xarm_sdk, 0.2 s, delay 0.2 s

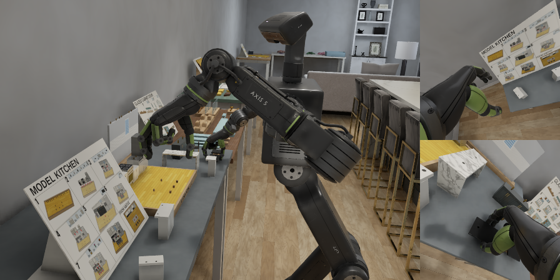R 324 -462 -6, 4 0 -100, 100 -1 4, 48, tips 15 13 124, 24 76 126, 6 77 126, -10 40 66, -22 40 59. L 299 498 318, -1 0 -100, -98 -17 1, 73, tips 15 -3 125, 24 -91 126, 7 -91 125, -10 -40 66, -21 -39 60. Base. Camera 90 1333 598, 13 -95 -28, -99 -15 4
right.set_servo_cartesian([324.4, -461.8, -6.2, 177.7, 0.0, 89.1])
right.set_gripper_position(427)
right.move_thumb(14.9, 13.5, 124.4)
right.move_index(24.0, 76.5, 125.6)
right.move_middle(6.4, 77.0, 125.6)
right.move_ring(-9.8, 39.9, 66.0)
right.move_little(-21.6, 39.5, 59.0)
left.set_servo_cartesian([298.8, 497.9, 317.8, 179.7, 0.2, -80.0])
left.set_gripper_position(649)
left.move_thumb(15.1, -2.7, 124.6)
left.move_index(23.8, -91.2, 125.7)
left.move_middle(6.7, -90.8, 125.4)
left.move_ring(-10.1, -40.0, 66.0)
left.move_little(-21.5, -38.8, 59.5)
base.move(0.0, 0.0, 0.0)

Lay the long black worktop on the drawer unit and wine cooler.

right.set_servo_cartesian([324.4, -461.9, -6.1, 177.6, 0.0, 89.1])
right.set_gripper_position(275)
right.move_thumb(15.9, 27.1, 122.4)
right.move_index(22.9, 71.1, 124.8)
right.move_middle(6.4, 71.5, 123.6)
right.move_ring(-9.8, 39.8, 61.2)
right.move_little(-20.6, 39.5, 56.0)
left.set_servo_cartesian([298.8, 497.8, 317.8, 179.7, 0.2, -80.0])
left.set_gripper_position(646)
left.move_thumb(15.0, -2.8, 124.6)
left.move_index(23.8, -91.0, 125.7)
left.move_middle(5.9, -91.5, 125.4)
left.move_ring(-10.1, -39.9, 66.0)
left.move_little(-21.3, -38.8, 59.6)
